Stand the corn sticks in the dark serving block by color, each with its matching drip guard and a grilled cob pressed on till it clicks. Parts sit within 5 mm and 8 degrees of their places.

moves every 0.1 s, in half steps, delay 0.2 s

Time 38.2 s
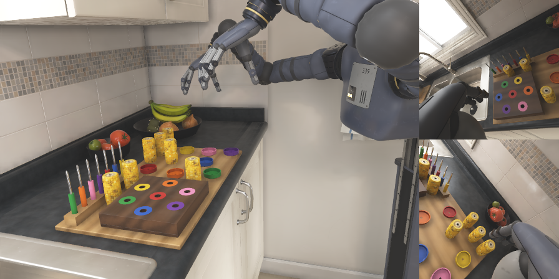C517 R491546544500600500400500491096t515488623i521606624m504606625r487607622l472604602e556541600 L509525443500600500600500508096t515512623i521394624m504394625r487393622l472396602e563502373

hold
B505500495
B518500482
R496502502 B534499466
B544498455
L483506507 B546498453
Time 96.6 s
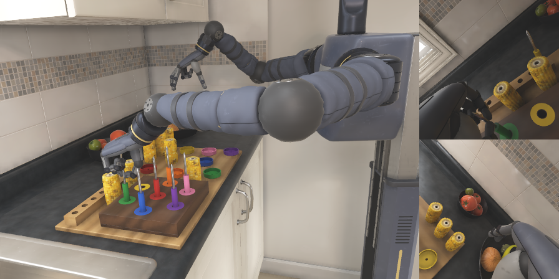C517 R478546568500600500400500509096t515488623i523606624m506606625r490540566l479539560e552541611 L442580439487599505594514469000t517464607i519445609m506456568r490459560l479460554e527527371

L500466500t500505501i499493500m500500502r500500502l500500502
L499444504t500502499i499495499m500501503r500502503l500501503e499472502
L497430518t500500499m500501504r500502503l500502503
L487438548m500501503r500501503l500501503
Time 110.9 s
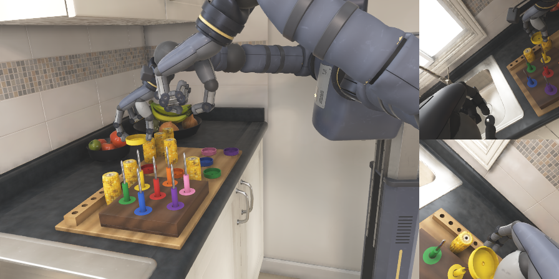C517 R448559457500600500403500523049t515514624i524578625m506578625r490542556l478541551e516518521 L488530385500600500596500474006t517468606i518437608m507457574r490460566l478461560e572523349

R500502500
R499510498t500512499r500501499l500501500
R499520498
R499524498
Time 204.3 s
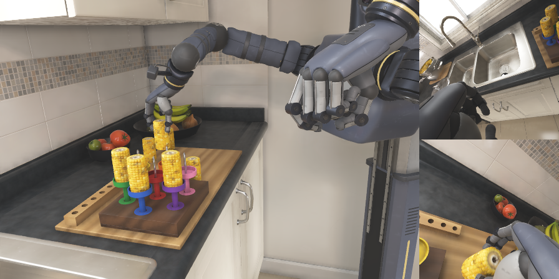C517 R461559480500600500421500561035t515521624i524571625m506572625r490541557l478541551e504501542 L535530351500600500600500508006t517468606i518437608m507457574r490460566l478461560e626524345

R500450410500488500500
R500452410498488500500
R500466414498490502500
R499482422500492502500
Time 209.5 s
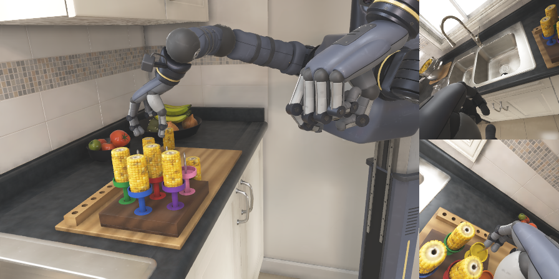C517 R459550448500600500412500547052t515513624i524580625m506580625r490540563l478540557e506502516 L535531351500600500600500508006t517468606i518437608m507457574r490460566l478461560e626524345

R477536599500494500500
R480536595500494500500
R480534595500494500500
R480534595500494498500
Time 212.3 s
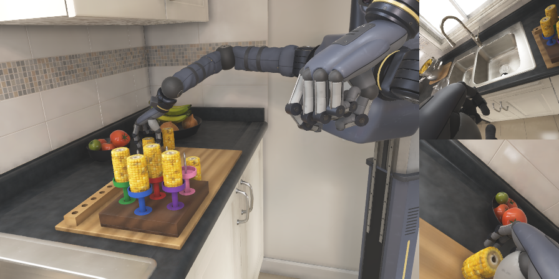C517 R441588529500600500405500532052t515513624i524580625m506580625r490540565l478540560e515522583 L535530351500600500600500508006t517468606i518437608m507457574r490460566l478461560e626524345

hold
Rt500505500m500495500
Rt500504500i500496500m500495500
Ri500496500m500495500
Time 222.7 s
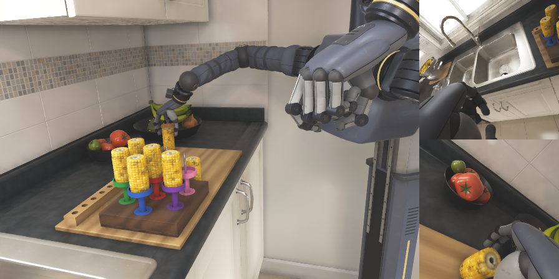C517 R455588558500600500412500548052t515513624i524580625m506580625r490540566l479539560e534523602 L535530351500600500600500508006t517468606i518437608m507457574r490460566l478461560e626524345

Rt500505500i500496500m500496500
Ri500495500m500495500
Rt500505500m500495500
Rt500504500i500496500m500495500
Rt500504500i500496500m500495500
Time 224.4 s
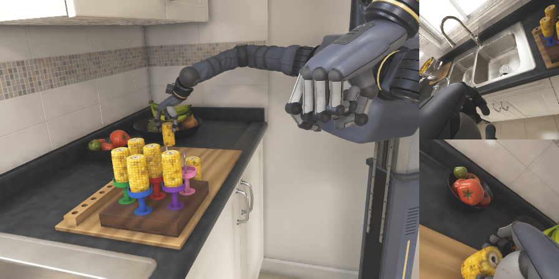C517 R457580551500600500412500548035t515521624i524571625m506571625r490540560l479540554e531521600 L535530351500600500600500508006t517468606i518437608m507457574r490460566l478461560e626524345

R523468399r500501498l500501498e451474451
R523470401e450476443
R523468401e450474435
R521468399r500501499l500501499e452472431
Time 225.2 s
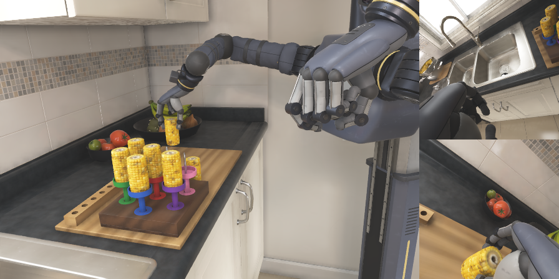C517 R466567509500600500412500548035t515521624i524571625m506571625r490542556l478542551e512511577 L535530351500600500600500508006t517468606i518437608m507457574r490460566l478461560e626524345

R521468401
R523468401
R523468401e492462407
R523468399e500456402
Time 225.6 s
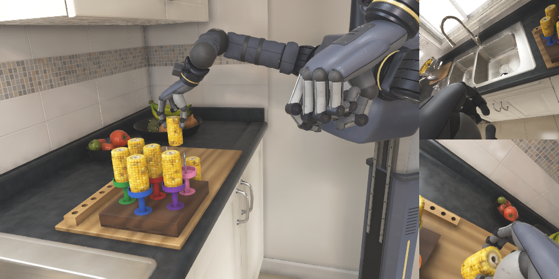C517 R471559484500600501412500548035t515521624i524571625m506571625r490543556l478542551e504505552 L535530351500600500600500508006t517468606i518437608m507457574r490460566l478461560e626524345

R523468399e511452400
R523470401498500500500e518456403
R520468407e518472409
R518472415
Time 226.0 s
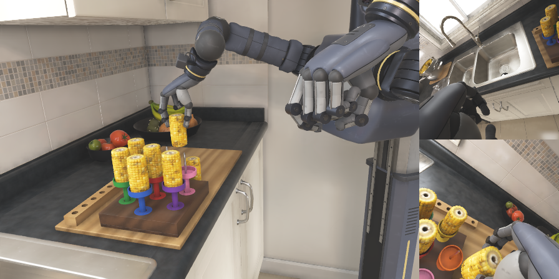C517 R476552462500600500412500548035t515521624i524571625m506571625r490543556l478542551e506495530 L535530351500600500600500508006t517468606i518437608m507457574r490460566l478461560e626524345

R514480437
R511486459
R505492480
hold
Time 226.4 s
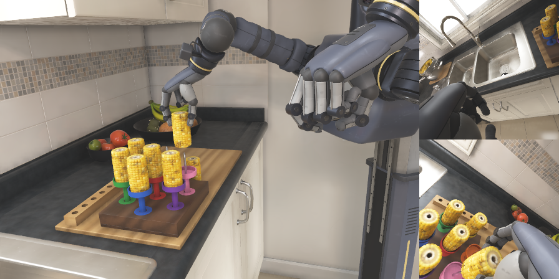C517 R479547447500600500412500548035t515521624i524571625m506571625r490543556l478542551e509494515 L535531351500600500600500508006t517468606i518437608m507457574r490460566l478461560e626524345

hold
hold
hold
hold
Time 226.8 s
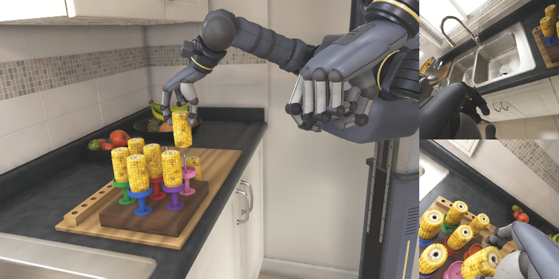C517 R479547446500600500412500548035t515521624i524571625m506571625r490543556l478542551e509494515 L535530351500600500600500508006t517468606i518437608m507457574r490460566l478461560e626524345

R500510502
R498520502
R498526502
R500528500
R502538500
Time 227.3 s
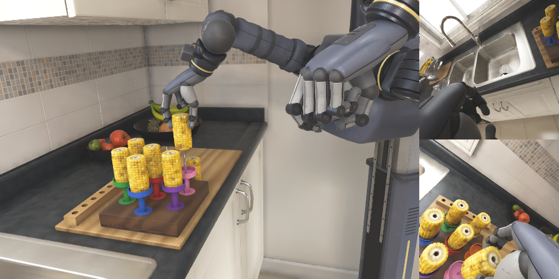C517 R479550447500600500412500548035t515521624i524571625m506571625r490543556l478542551e509495515 L535530351500600500600500508006t517468606i518437608m507457574r490460566l478461560e626524345

R502546500
R502552500
R502552500
R500544502
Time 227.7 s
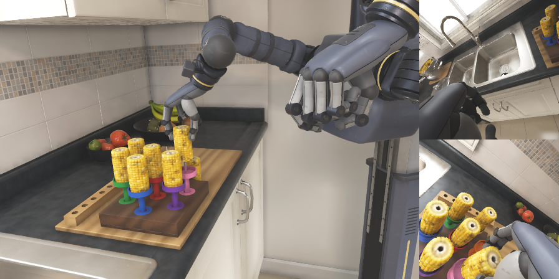C517 R479559446500600500412500548035t515521624i524571625m506571625r490543556l478542551e507500514 L535530351500600500600500508006t517468606i518437608m507457574r490460566l478461560e626524345

R500534502
R502528500
R502536500
R500534500
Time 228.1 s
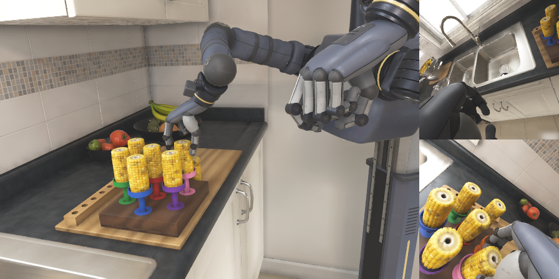C517 R479567447499600499412500548035t515521624i524571625m506571625r490543556l478542551e506503514 L535530351500600500600500508006t517468606i518437608m507457574r490460566l478461560e626523345

hold
hold
R498530502
R500518502
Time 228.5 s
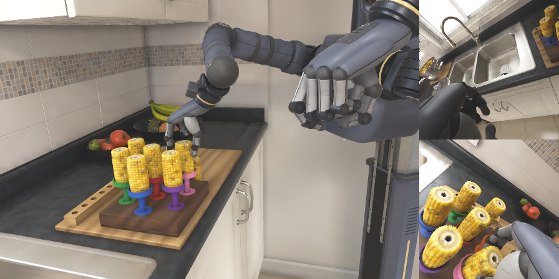C517 R479567446498600499412499548035t515521624i524571625m506571625r490543556l478542551e506503514 L535530351500600500600500508006t517468606i518437608m507457574r490460566l478461560e627524345

R500502500
R498488500
R498476500
R500476500
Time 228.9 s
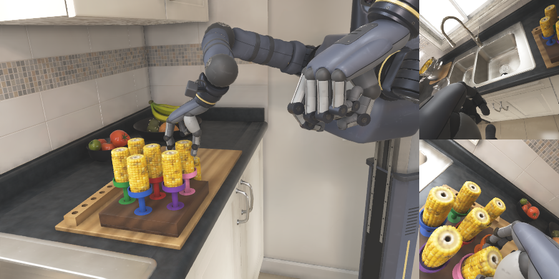C517 R479566447500600500412500548035t515521624i524571625m506571625r490543556l478542551e506503514 L535530351500600500600500508006t517468606i518437608m507457574r490460566l478461560e626524345

hold
hold
hold
R500510500
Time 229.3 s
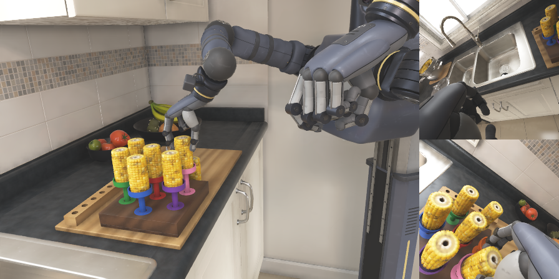C517 R479563447500600500412500548035t515521624i524571625m506571625r490543556l478542551e507501514 L535530351500600500600500508006t517468606i518437608m507457574r490460566l478461560e626524345

R500518500t502522495i498490498m500489497
R502514502t501507499i499497499m500496499
R500508502t500499500i500501500m500501500
Rt500498500i500502500m500502500
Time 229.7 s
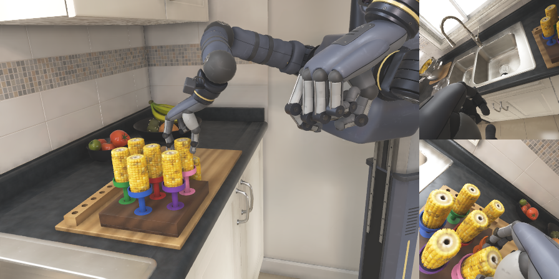C517 R479565446500600500412500548035t515521624i524571625m506572625r490543556l478542551e506502514 L534530351500600500600500508006t517468606i518437608m507457574r490460566l478461560e626524345

R500500500t500497500i500503500m500503500
Rt500497500i500504500m500504500
R500498500t500494500i500507500m500507500r500498504l501498502
R500482500t500496500i500505500l501497504
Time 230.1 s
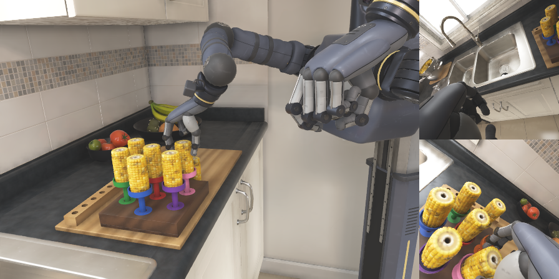C517 R479566447500600500412500548042t515517624i524574625m506574626r490543556l478542551e506503514 L535530351500600500600500508006t517468606i518437608m507457574r490460566l478461560e626524345

R500462502r500498507l500499504
R502436504r500500504l500499503
R503422512r500500503
R505460542r500500502l500500502
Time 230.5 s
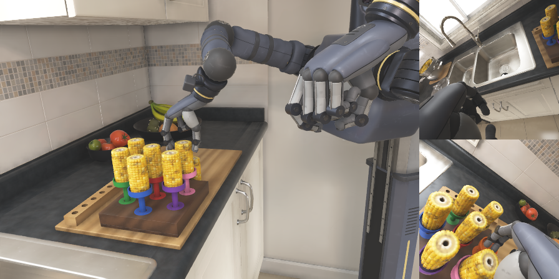C517 R479561447500600500412500548052t515513624i524580625m506581626r490541561l478540555e507499515 L535530351500600500600500508006t517468606i518437608m507457574r490460566l478461560e626524345

R509516573l501500502
R508554587r500500502
R506572585r500500502l500500502
R507574575l500500502
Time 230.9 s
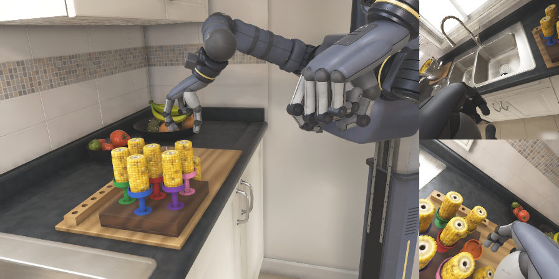C517 R481555455500600500412500548052t515513624i524580625m506581626r490541564l478539557e507496523 L535530351500600500600500508006t517468606i518437608m507457574r490460566l478461560e626524345

R510570565502500500500r500499501
R507556541
R503542518
R500522506
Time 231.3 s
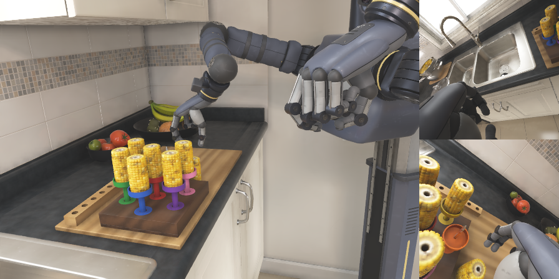C517 R482570472500600500412500548052t515513624i524580625m506581626r490541566l479539559e504502538 L535530351500600500600500508006t517468606i518437608m507457574r490460566l478461560e626524345

hold
hold
hold
hold
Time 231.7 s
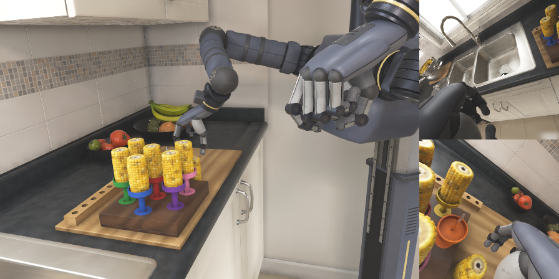C517 R482576475500600500412500548052t515513624i524580625m506581626r490540566l479539559e503505540 L535530351500600500600500508006t517468606i518437608m507457574r490460566l478461560e626524345

R500514500
R500528498
R500540498
R500546498
R502540500
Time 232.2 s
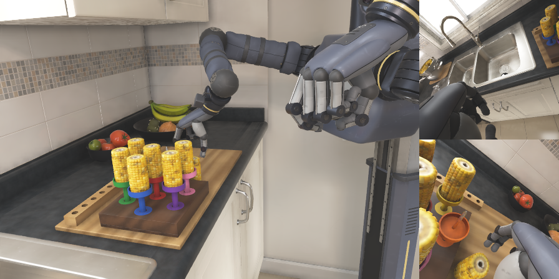C517 R482579474500600500412500548052t515513624i524580625m506581626r490540566l479539559e502506539 L535530351500600500600500508006t517468606i518437608m507457574r490460566l478461560e626524345

R502530502
R500514500
R500504500
hold
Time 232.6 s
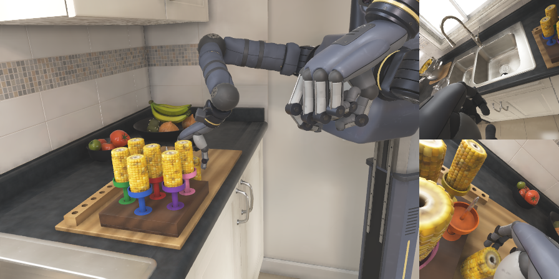C517 R483588474500600500412500548052t515513624i524580625m506581626r490540566l479539559e501511537 L535530351500600500600500508006t517468606i518437608m507457574r490460566l478461560e626524345

Rt500505500i499496500m500495500
Ri499495500
Rt500505500i500495500m500494500
Rt500504500i500495500m500494500
Rt500504500i500495500m500494500
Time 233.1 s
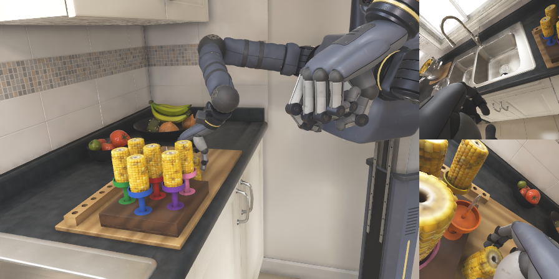C517 R482588474500600500412500548044t515517624i523576625m506576626r490540566l479539559e501511537 L535530351500600500600500508006t517468606i518437608m507457574r490460566l478461560e626524345

Rt500504500i500495500m500494500
Rt501500500i500499500m500499499
Rt501511498i499496499m500495498r500500499l500500499
Rt502522495i499491498m500490496r500500497l500500497
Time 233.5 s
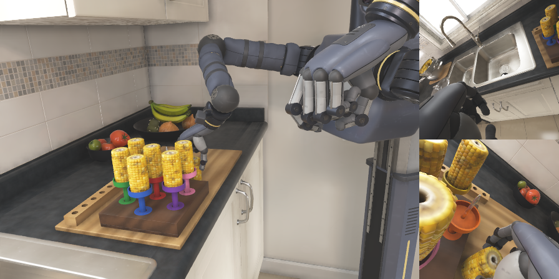C517 R482588474500600500412500548038t515518624i524572626m506571626r490540566l479539559e501511537 L535530351500600500600500508006t517468606i518437608m507457574r490460566l478461560e626524345

Rt502529492i499487497m500486495l501500497
R500498500r500500497
R500484500t502528492i498485496m499485495r500500497l501501498
R500464500l500500498
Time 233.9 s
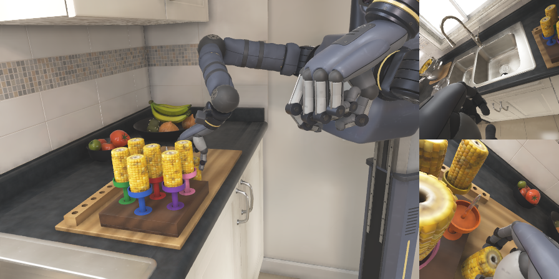C517 R482588474500600500412500548035t515521624i524572625m507571625r491540563l479539557e501511537 L535530351500600500600500508006t517468606i518437608m507457574r490460566l478461560e626524345

R500436500r500500497l500500498
R500414500r500500497l500500498
R500402500
R494398496r499501498l500501498
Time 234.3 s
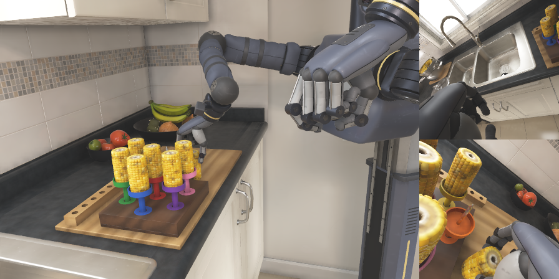C517 R482578474500600500412500548035t515521624i524571625m506570625r491540560l479539554e503505539 L534530351500600500600500508006t517468606i518437608m507457574r490460566l478461560e626524345

R477404480
R460416463
R447438452r500501499l500501499
R441458448
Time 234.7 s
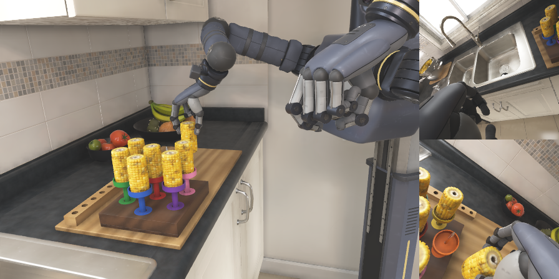C517 R480559472500600500412500548035t515521624i524571625m506570625r490540558l479540552e505497540 L535530351500600500600500508006t517468606i518437608m507457574r490460566l478461560e626524345

R453472457
R470484472r500501499
R485492489
hold
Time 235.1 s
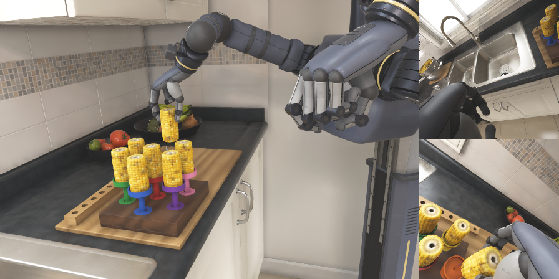C517 R469548462500600500412500548035t515521624i524571625m506570625r490541557l478541551e506494529 L534531351500600500600500508006t517468606i518437608m507457574r490460566l478461560e626524345

hold
hold
R500512500
R500522500
